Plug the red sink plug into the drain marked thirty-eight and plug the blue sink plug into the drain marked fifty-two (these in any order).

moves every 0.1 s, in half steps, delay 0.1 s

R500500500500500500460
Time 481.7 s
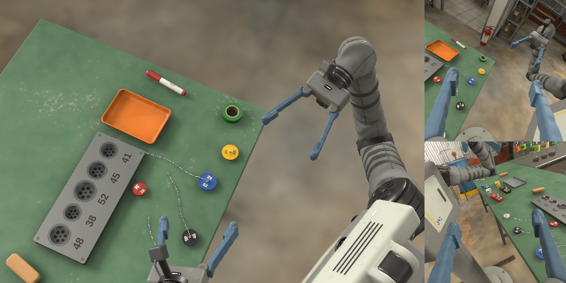C564 R561786390437526427426508567124e635843417 L511763332526544586595473485124e453804254

R485508500503500499460
R461522500506500496460
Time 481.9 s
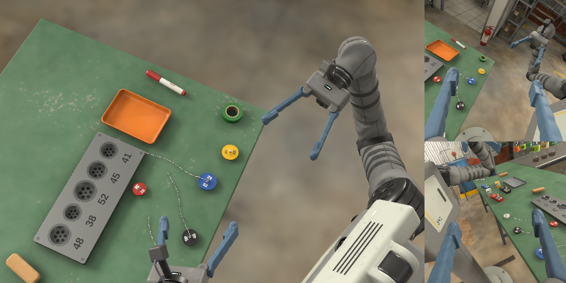C564 R561786390437527427426508567124e635843417 L511763332526544586595473485124e453804254

R430540500510502491500
R408552501514502489460
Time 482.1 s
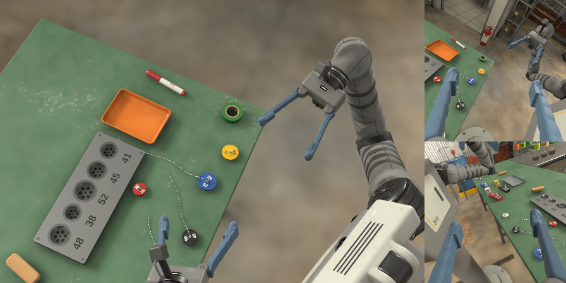C564 R556789390438530427426508567095e634842418 L511763332526544586595473485124e453804254

R393562500516504488461e460482522
R386564500519504487500e449482521
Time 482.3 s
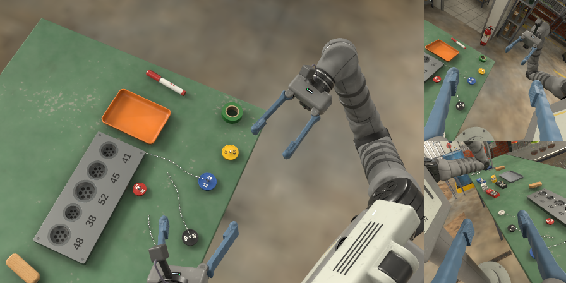C564 R547794390439535429426508567063e631840420 L511763332526544586595473485124e453804254

R382566500519504487500
R382566500519504487500
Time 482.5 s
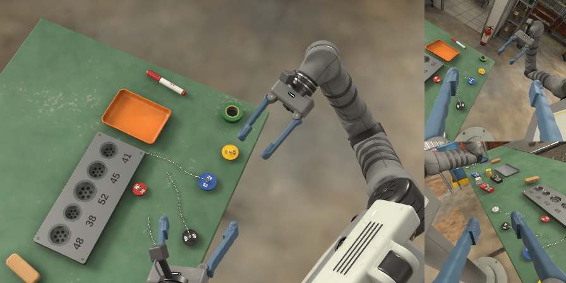C564 R538799390440541431427507568056e626839422 L511763332526544586595473485124e453804254

R382568500519504487500
R382568500519504487500
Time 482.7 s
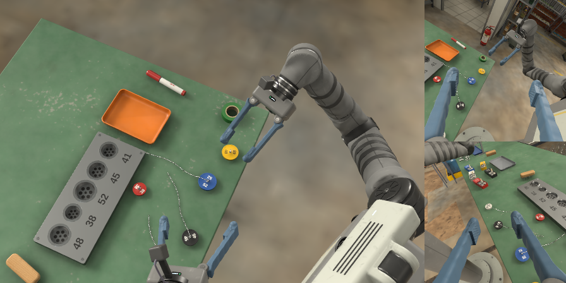C564 R528805390442547434428506569056e621836423 L511763332526544586595473485124e453804254

R384566501519504487500e420482508
R383566503519504487500
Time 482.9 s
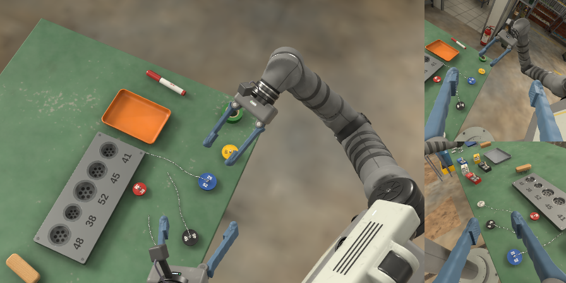C564 R518811390443553437428506569056e615834425 L511763332526544586595473485124e453804254

R382566500519504487500
R383568498519506487500
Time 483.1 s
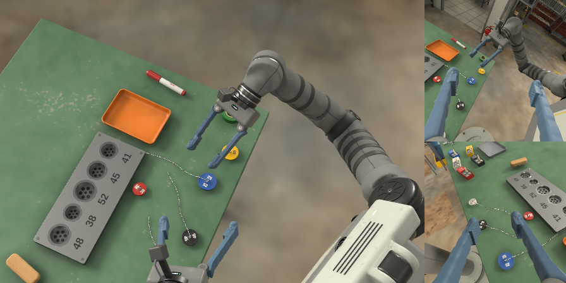C564 R509816390445558440429505570056e607833425 L511763332526544586595473485124e453804254

R385572497521506487500
R387576498521504487500
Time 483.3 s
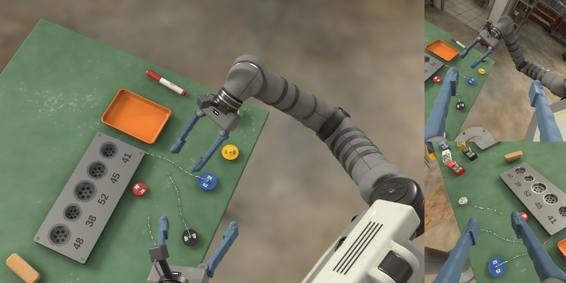C564 R499822390447564444430504571056e600831424 L511763332526544586595473485124e453804254

R392580496521504487500e416488478
R395584495518504488500
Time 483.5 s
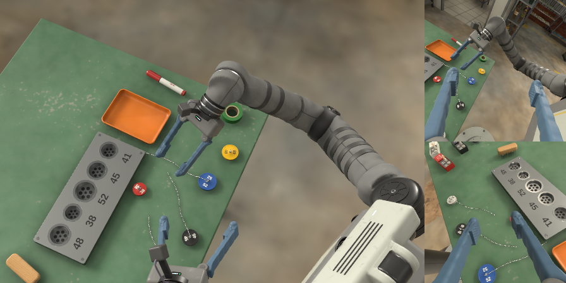C564 R490829390450569448430503572056e593829423 L511763332526544586595473485124e453804254

R406588491518504488500
R417592489518504488500
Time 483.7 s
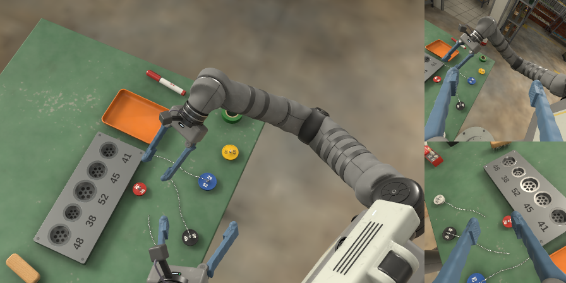C564 R482836389452573451431502572056e586828421 L511763332526544586595473485124e453804254

R438586488515504491500
R458574486511502494500
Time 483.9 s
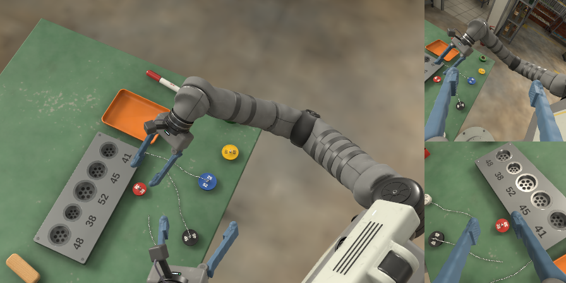C564 R475843388454577455431501573056e581828418 L511763332526544586595473485124e453804254

R476552489
hold
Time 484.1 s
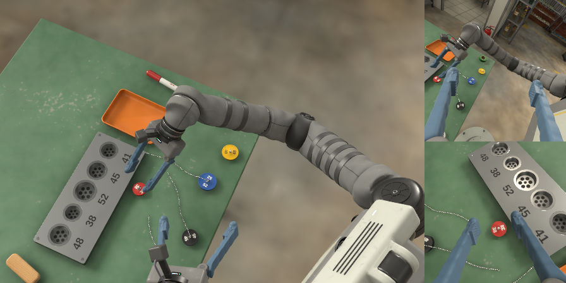C564 R473849387455578457431500573056e580829417 L511763332526544586595473485124e453804254

hold
R498502499500502500500
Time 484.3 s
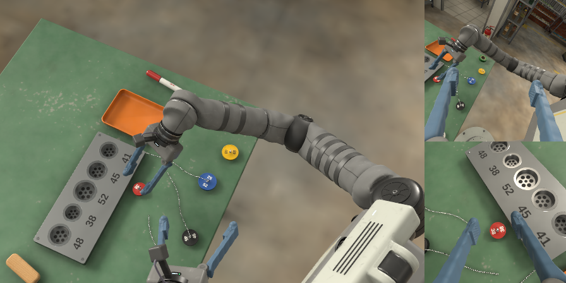C564 R472850387455578458432500573056e579830416 L511763332526544586595473485124e453804254

hold
hold
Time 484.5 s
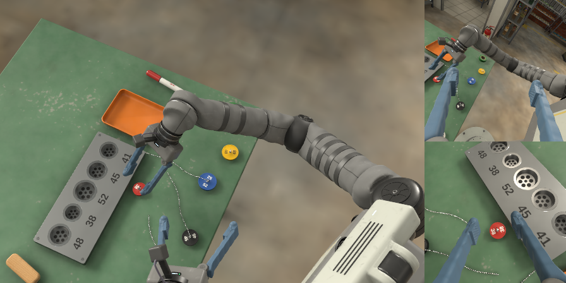C564 R472850387455578458432500573056e579830416 L511763332526544586595473485124e453804254

R502520501500500500460
R502538501500500500460e508524488
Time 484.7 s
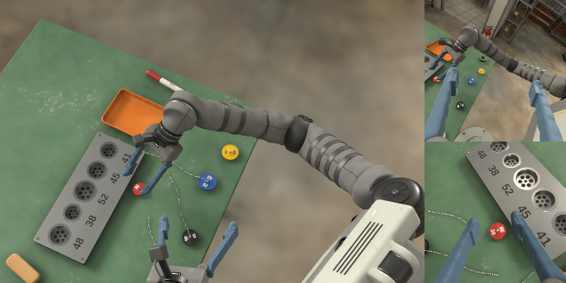C564 R472850387455578458432500573056e579830416 L511763332526544586595473485124e453804254

R503552499500500500460
R500552500500500500463
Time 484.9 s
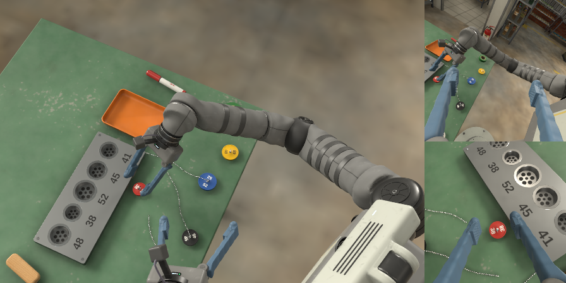C564 R473855387455578458432500573030e580832415 L511763332526544586595473485124e453804254

R500544500
R502534501
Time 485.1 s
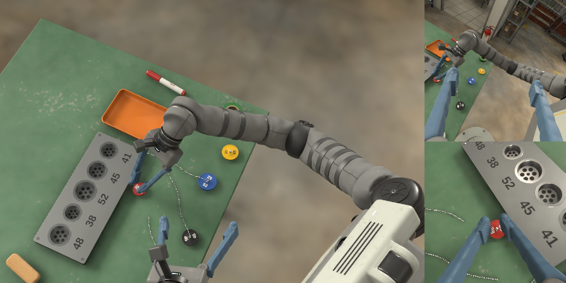C564 R473859387455579458432500573016e581834414 L511763332526544586595473485124e453804254

hold
R500508500
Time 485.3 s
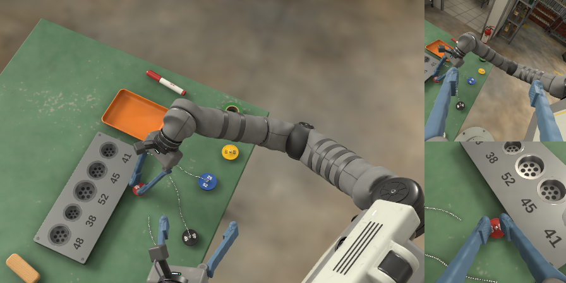C564 R473861387455579458432500573016e582835413 L511763332526544586595473485124e453804254

hold
hold
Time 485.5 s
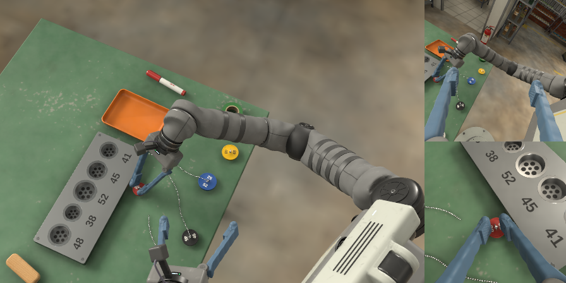C564 R473861387455579458432500573016e582835413 L511763332526544586595473485124e453804254

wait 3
R500500500500500500485
hold
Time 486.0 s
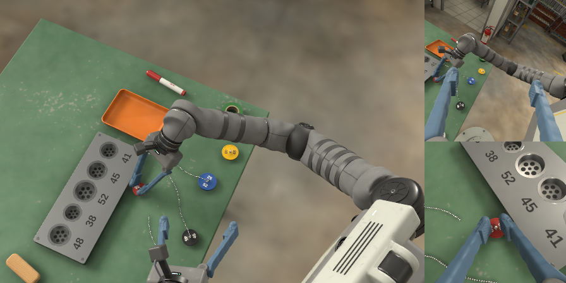C564 R473861387455579458432500573016e582835413 L511763332526544586595473485124e453804254

hold
hold
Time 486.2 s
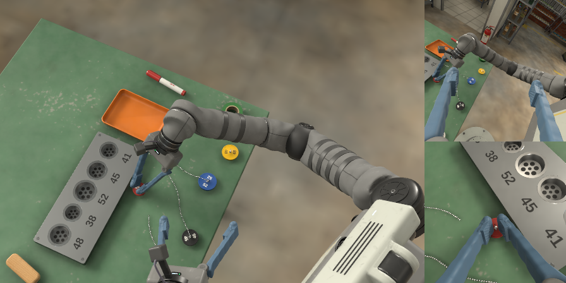C564 R473861387455579458432500573001e582835413 L511763332526544586595473485124e453804254

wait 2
R500488500
R500466500500502500500
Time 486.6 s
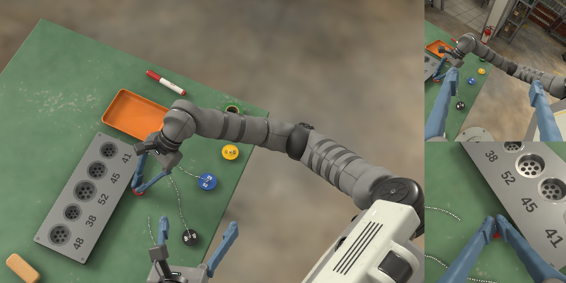C564 R473861387455579458432500573000e582835413 L511763332526544586595473485124e453804254

R487440494500510500500
R466422487500520500500e464476497
